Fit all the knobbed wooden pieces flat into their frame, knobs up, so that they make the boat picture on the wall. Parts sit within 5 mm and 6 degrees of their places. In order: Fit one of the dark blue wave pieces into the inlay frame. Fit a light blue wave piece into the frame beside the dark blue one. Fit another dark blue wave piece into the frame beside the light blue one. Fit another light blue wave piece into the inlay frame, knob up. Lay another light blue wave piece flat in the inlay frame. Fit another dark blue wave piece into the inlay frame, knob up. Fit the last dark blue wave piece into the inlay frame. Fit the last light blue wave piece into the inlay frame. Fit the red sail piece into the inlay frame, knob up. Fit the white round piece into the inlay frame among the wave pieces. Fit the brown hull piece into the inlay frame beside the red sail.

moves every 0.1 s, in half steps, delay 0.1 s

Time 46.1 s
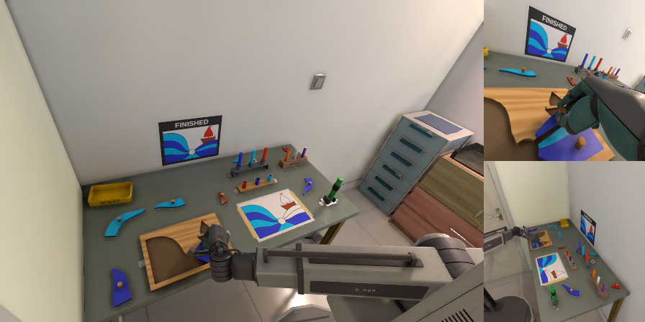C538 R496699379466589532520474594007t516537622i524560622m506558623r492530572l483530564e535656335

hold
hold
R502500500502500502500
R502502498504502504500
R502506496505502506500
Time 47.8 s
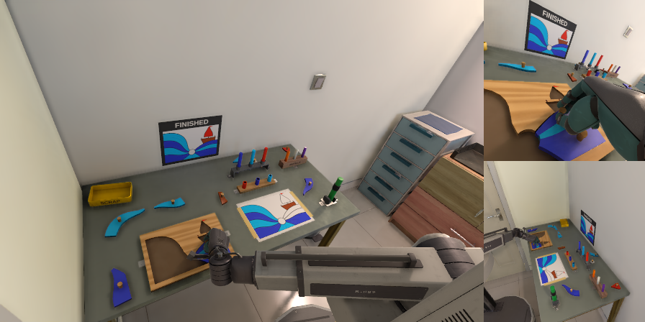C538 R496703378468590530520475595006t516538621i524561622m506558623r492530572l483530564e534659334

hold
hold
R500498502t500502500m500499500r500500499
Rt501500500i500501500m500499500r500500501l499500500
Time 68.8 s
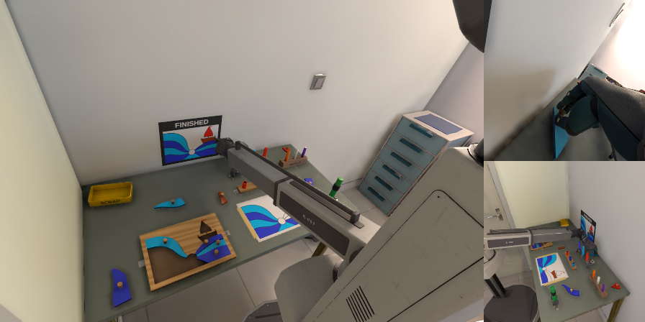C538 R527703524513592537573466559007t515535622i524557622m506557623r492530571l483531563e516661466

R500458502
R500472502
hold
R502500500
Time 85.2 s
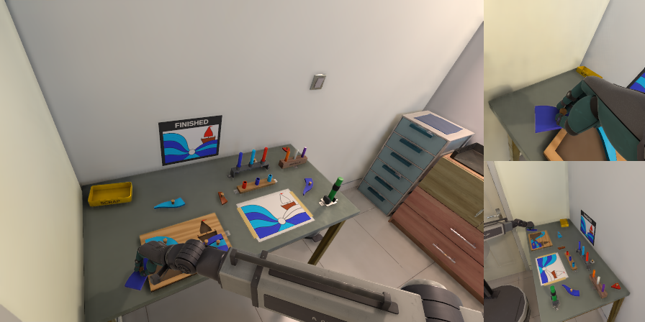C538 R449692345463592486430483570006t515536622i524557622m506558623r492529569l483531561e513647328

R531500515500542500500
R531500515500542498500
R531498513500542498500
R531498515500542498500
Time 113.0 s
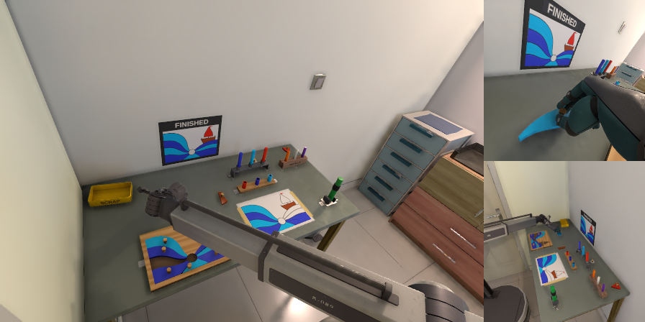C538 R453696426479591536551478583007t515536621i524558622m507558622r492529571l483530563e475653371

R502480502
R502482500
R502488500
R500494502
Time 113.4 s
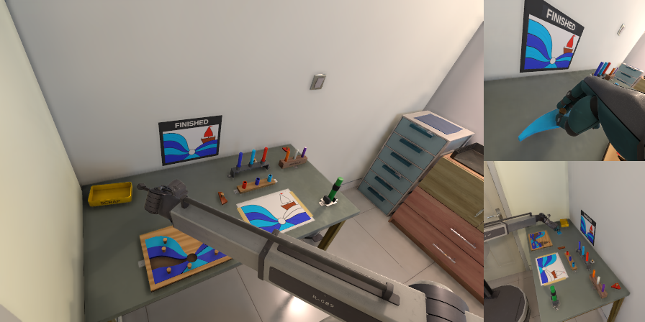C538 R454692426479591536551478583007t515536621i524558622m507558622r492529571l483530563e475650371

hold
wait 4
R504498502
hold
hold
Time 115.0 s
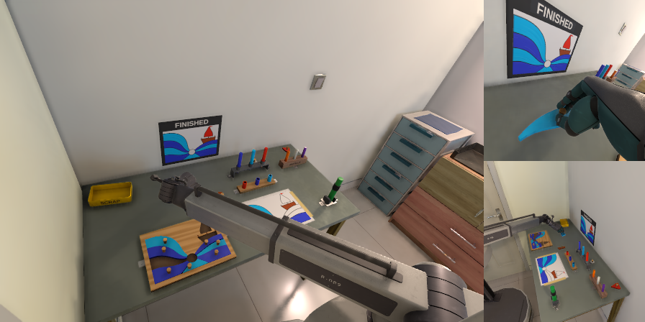C538 R463692440479591537551478583007t515536621i524558622m507558622r492529571l483530563e483650383

B545454501
B547453500
B546454500
B543456500
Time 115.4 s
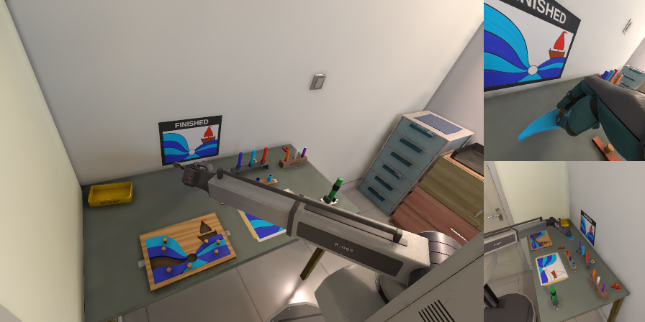C538 R479692463479591536551478583007t515536621i524558622m507558622r492529571l483530563e498650405

B538461500
B533468500
B526475500
B517483500
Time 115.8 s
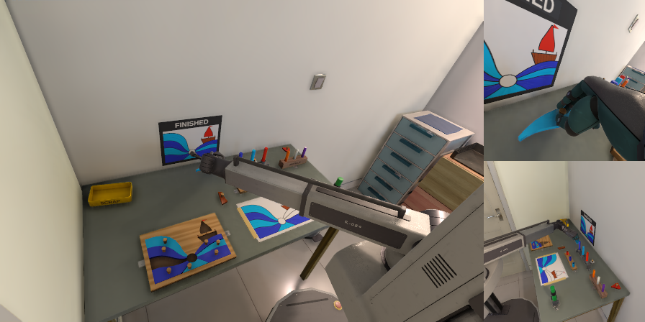C538 R491692481479591536551479583007t515536621i524558622m507558622r492529571l483530563e511650424

B508491500
hold
hold
hold
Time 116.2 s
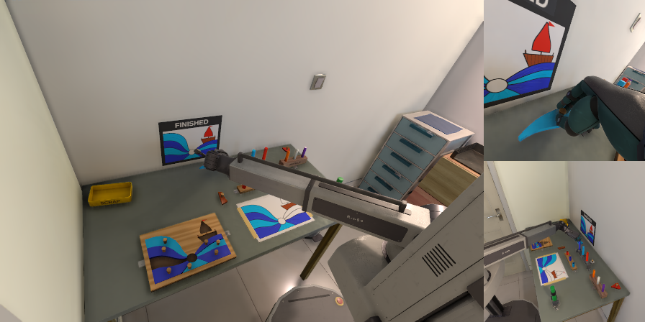C538 R493692484479591536551478583007t515536621i524558622m507558622r492529571l483530563e515650429

hold
R501498494500494500500
R497498484500488500500
R495498469500478500500
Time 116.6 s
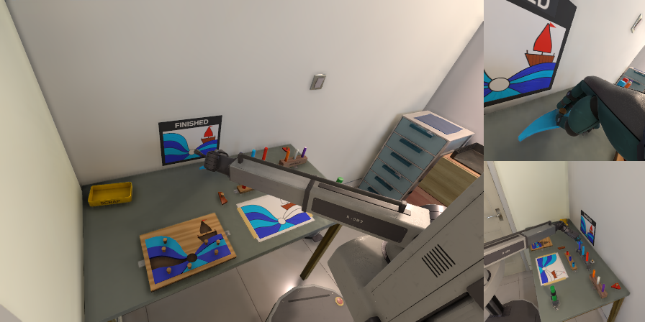C538 R493692483478591536549478585007t515536621i524558622m507558622r492529571l483530563e516650429

R492498459498470500500
R490498451498464500500
R489500447498462500500
R489500447500462502500
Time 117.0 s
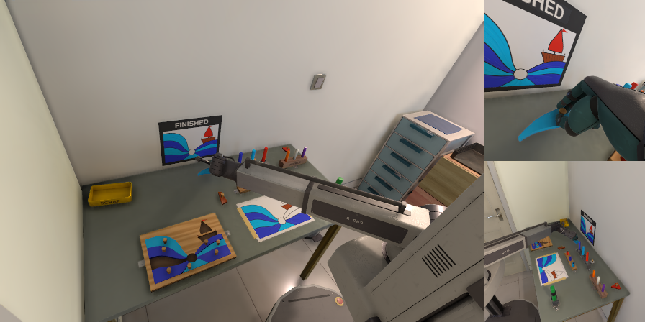C538 R491692474471591530529479593007t515536621i524558622m507558622r492529571l483530563e522649422

R489500447498462502500
R489500447498462500500
R489500447498460500500
R489500447498460500500
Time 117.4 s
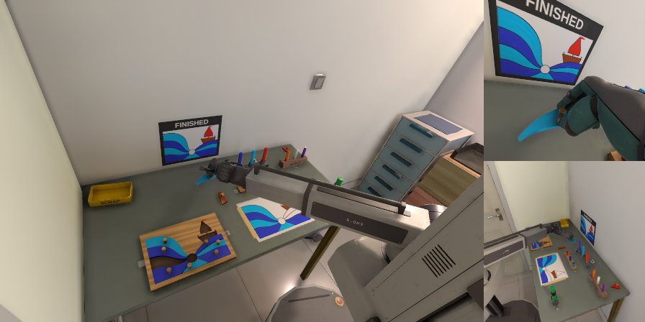C538 R488692461464591520502479598007t515536621i524558622m507558622r492529571l483530563e530649414

R488498449498462500500
R488498449498462500500
R487500447498460500500
R487500447498460500500
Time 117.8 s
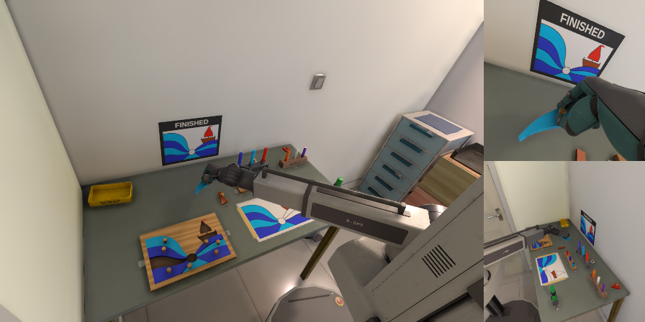C538 R485692449461592509474480594007t515536621i524558622m507558622r492529571l483530563e537648409

R487500447498462502500
R486498449498462502500
R486498449498460500500
R487498447498460500500
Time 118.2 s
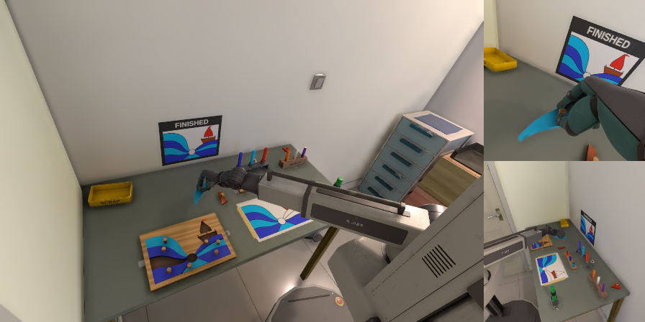C538 R482692437460591498449480584007t515536621i524558622m507558622r492529571l483530563e541648407

R485500446498460500500
R485500446498460500500
R485498446498460500500
R485498446498460500500
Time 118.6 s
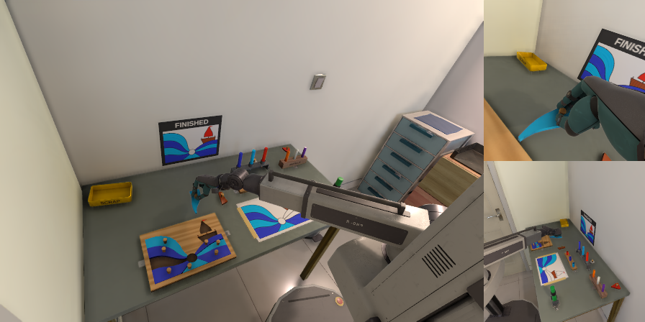C538 R479692426463592487427480566007t515536621i524558622m507558622r492529571l483530563e542648406

R485498446498460500500
R485498444498460500500
R485498444498460500500
R485498446498460500500
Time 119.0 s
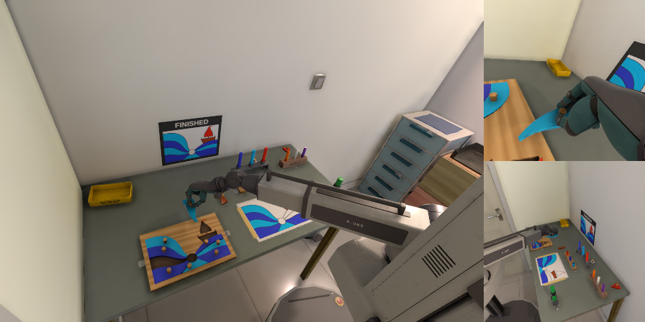C538 R475692413468592477412480543007t515536621i524558622m507558622r492529571l483530563e540647406

R485498446498460500500
R485498446498460500500
R485500446498460498500
R485500444498460498500
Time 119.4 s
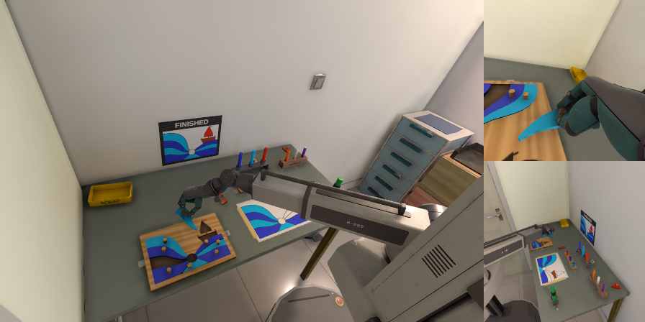C538 R472692402476592470403481516007t515536621i524558622m507558622r492529571l483530563e535647405

R485498444498460500500
R485498446498462500500
R485498446498462500500
R485498446498460500500
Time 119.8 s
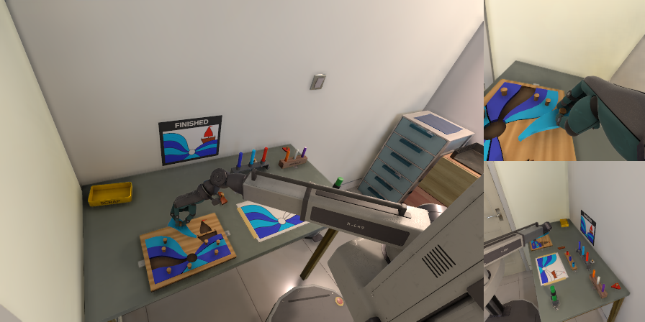C538 R469692389486593465402481489007t515536621i524558622m507558622r492529571l483530563e527647404

R485498444498460500500
R485498446500462498500
R483498446500462498500
R483498446498460500500
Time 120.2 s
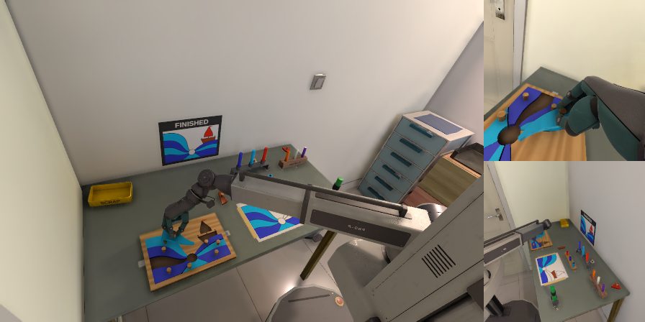C538 R466692377498593463409482462007t515536621i524558622m507558622r492529571l483530563e516647402

R485498446498462500500
R487498447500462500500
R486500451500466500500
R489506463500474500500
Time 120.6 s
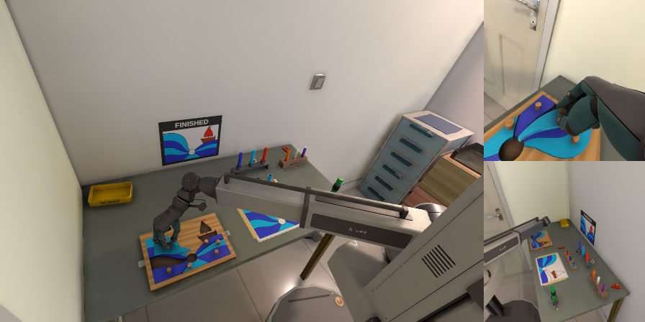C538 R463692365508593464424482438007t515536621i524558622m507558622r492529571l483530563e504647397

R494514477500482500500
R499526490
R500534496498498500500
R500528500
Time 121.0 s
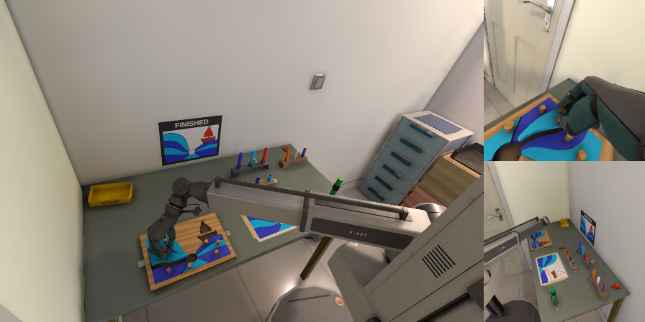C538 R462696361512593465431483430007t515536621i524558622m507558622r492529571l483530563e497650394

R500518502
R502508502500500500500
hold
R502498502
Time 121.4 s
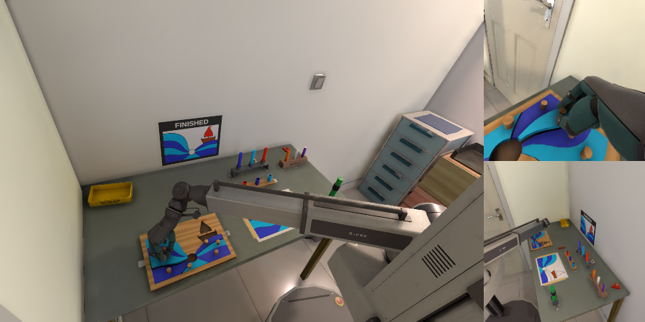C538 R461700360512593465431482430007t515536621i524558622m507558622r492529571l483530563e496655394

hold
hold
hold
R502498504
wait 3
R500500500504500500500
R500502500508500499500
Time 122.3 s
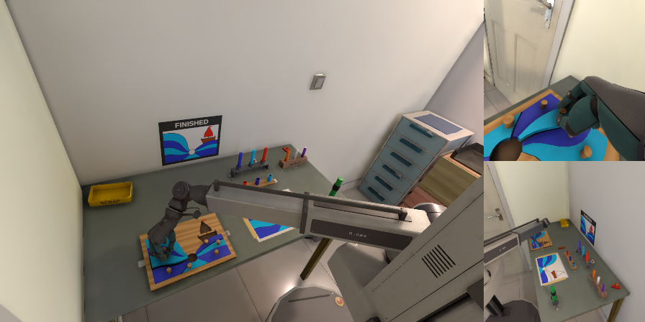C538 R462700361512593465431482430007t515536621i524558622m507558622r492529571l483530563e497655394

R500504498512500499500
R500504498512500501500
R500506498508500501500
R502506500
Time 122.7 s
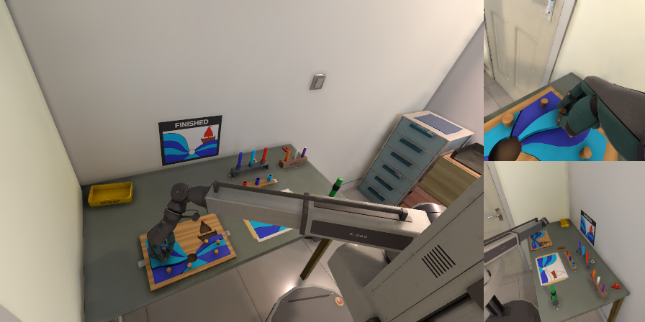C538 R461701360512595472431488429007t515536621i524558622m507558622r492529571l483530563e496653391

R502504498
R502502496
R501500494
R500500498496500500500
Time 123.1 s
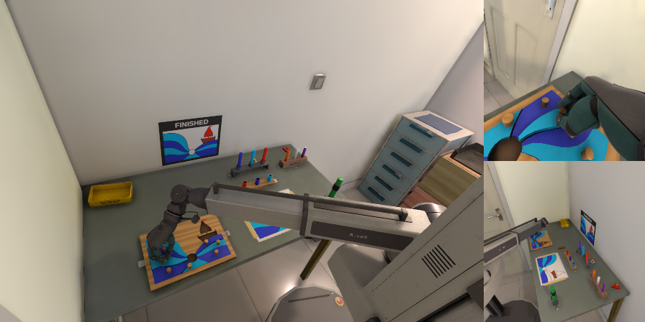C538 R461702359513595473431489429007t515536621i524558622m507558622r492529571l483530563e496654390

R500502502490500499500
R499506508484500501500
R499504510484500501500
R497502510488500501500
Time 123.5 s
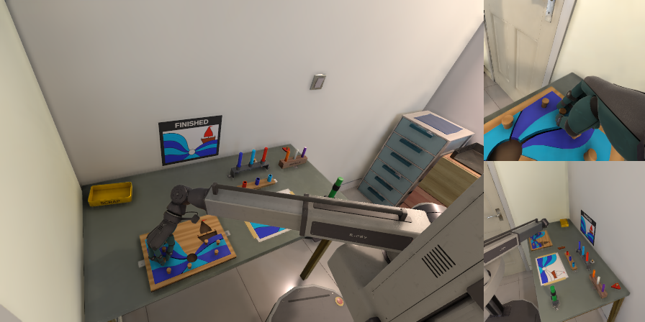C538 R461703359513594467431485429007t515535621i524557622m507558622r492529571l483530563e496656392

hold
Rl500500501
hold
hold
Rt500502500i500499500r500500499
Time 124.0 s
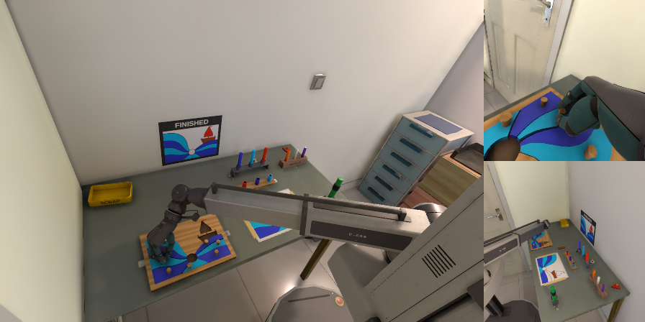C538 R461703360513592462431481430007t515535621i524557622m507558622r492530571l483530563e495659394

R502498502t500501500i500501500m500501500r500500501l501500500
R502496502t500499500
hold
Rt500499500i500501500m500501500r500500499
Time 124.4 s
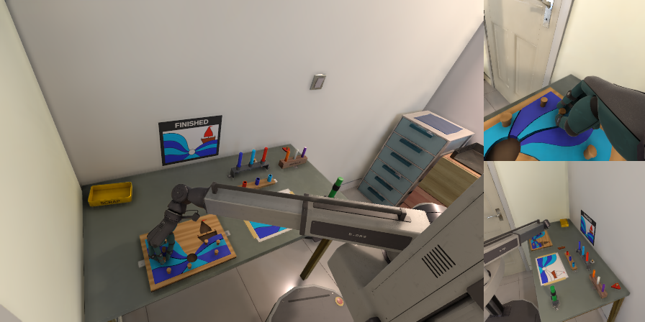C538 R461703360513592462431481430009t515534622i524558622m507559622r492530572l483529563e495658394

R502496502t500498500i500502500m500502500r500500499
R502492502t500495500i500505501m500506500
R500486502t500492500i500511501m500509500r500501503l500500502
R500478502t500492500i500511501m500509500
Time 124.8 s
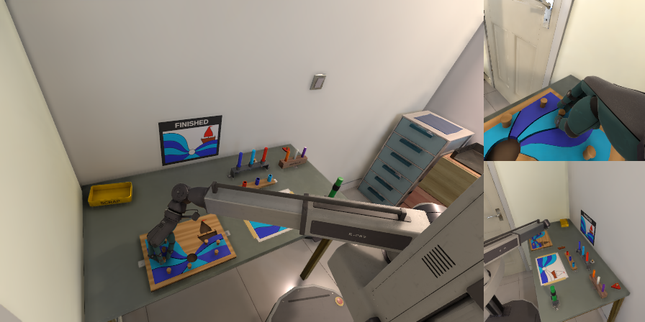C538 R461702360513592462431481430016t515531622i524562623m507562622r492530571l483529563e495658394

R502470502t500495500i500506500r499501503l499502505
R505460506500502500500t500498500r499501504l500502505
R513456515500508500500
R525462534498518500500l500502504
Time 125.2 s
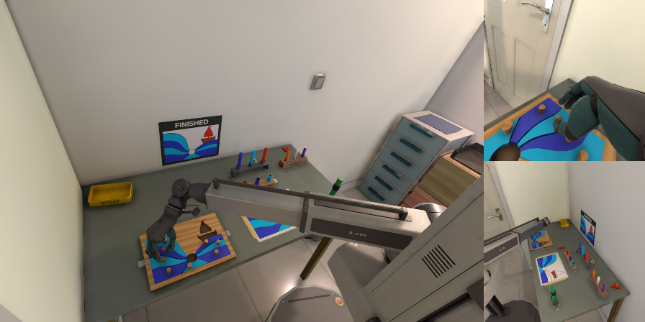C538 R461695361512592462430481431030t515525622i524570623m507570622r491531576l482531568e496653395

R537468553498526500500l500501502
R548472566500532500500
R554472571500536500500l500501501
R556472573500538500500
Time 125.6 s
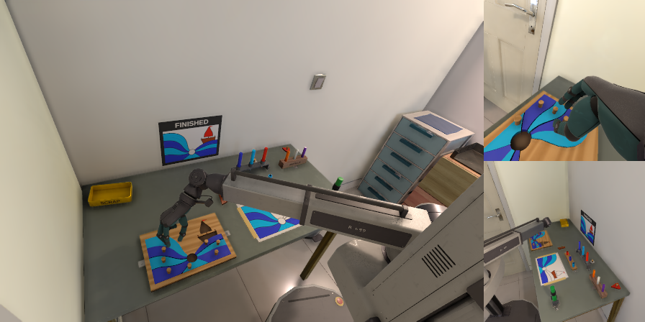C538 R469689372504592460418481447030t515525622i524570623m507570622r491531578l482532570e509646400

R554472575500538498500
R554472573500538498500
R554472573500538500500
R554472573500538500500
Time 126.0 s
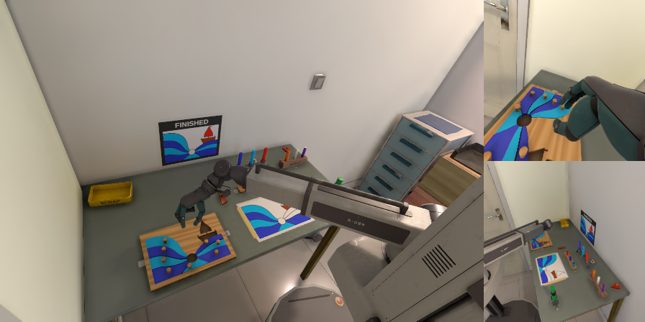C538 R480683387494591460406481472030t515525622i524570623m507570622r491531578l482532570e529641407

R554474575500538498500
R554474573500538498500
R554476573500538500500
R554476573500538500500
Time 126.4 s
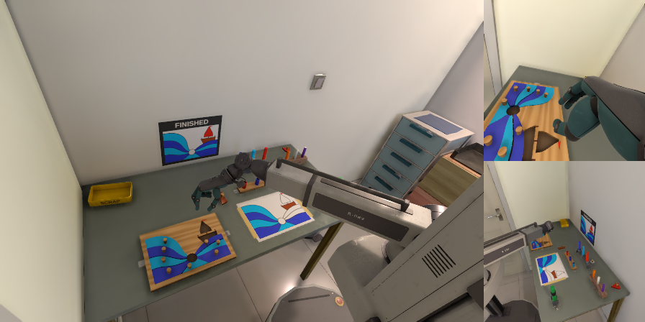C538 R491677403483591463402481499030t515525622i524570623m507570622r491531578l482532570e546636412

R554476573500538498500
R554478571500538498500
R554480573500538500500
R554480573500538500500
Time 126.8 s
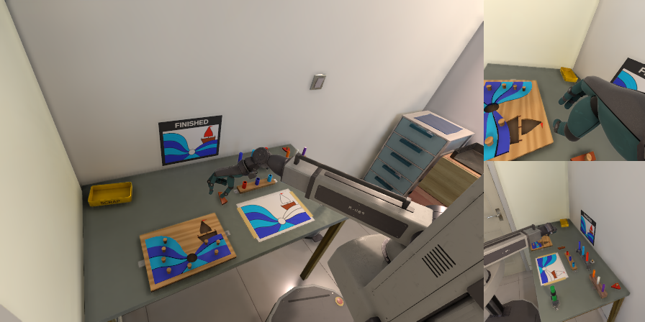C538 R502672418474591468405482527030t515525622i524570623m507570622r491531578l482532570e561632415

R552482573500538498500
R552482571500538498500
R552484573502538498500
R552486573502538498500
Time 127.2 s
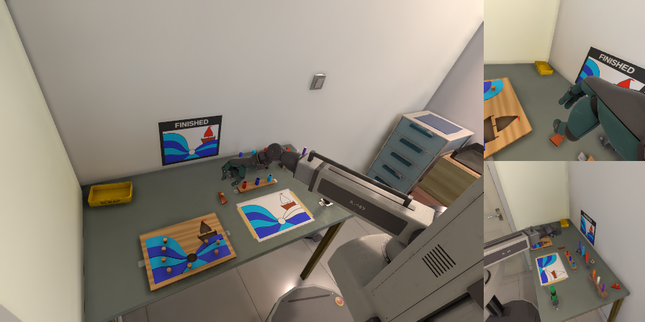C538 R513668433466591476416482552030t515525622i524570623m507570622r491531578l482532570e573628417

R552486573500538500500
R552488571500538500500
R552490573500538498500
R552490573500540498500
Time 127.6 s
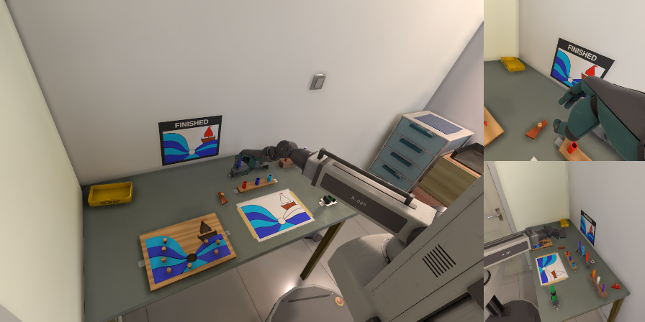C538 R524666448461591486434482573030t515525622i524570623m507570622r491531578l482532570e582626420

R552492573500540500500
R552494573500540500500
R552496573500538498500
R552498573500538498500
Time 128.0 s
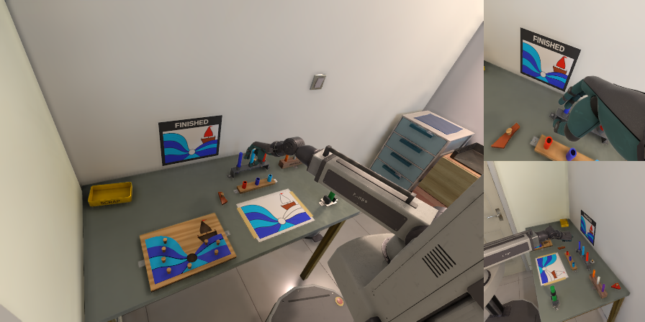C538 R534664464458591497457483589030t515525622i524570623m507570622r491531578l482532570e587624423

R552498573500538498500
R550498573500540498500
R550500573500540498500
R550502573500540500500
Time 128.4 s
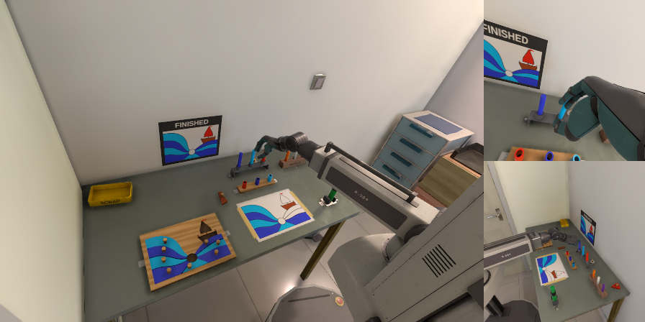C538 R545663479459591508483484597030t515525622i524570623m507570622r491531578l482532570e590624429

R552502575500540500500
R550500575502538498500
R552500575502540498500
R550502573500540498500
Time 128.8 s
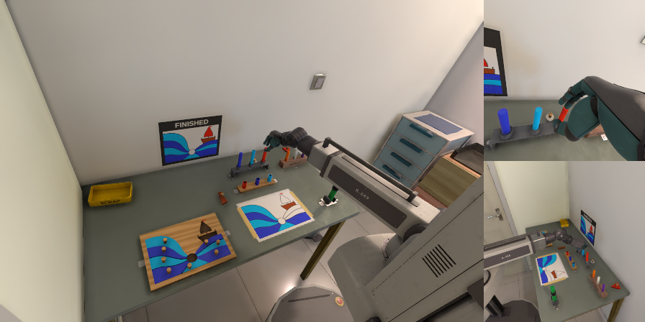C538 R556663494463591519510484598030t515525622i524570623m507570622r491531578l482532570e591624436

R550502573500540498500
R550500575500540500500
R550500575500540500500
R550500575500538498500
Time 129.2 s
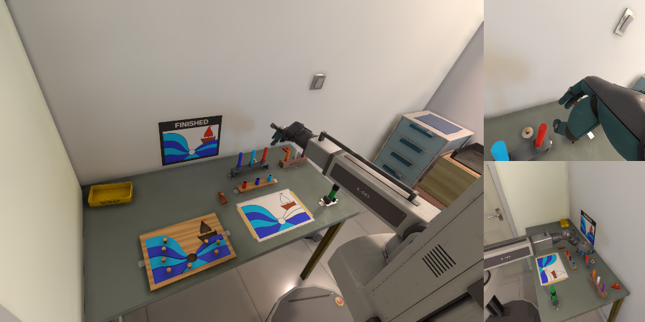C538 R567663510469591528538484591030t515525622i524570623m507570622r491531578l482532570e589624447

R550502575500538498500
R550510573500540500500
R550522575500540500500
R550540575500540500500
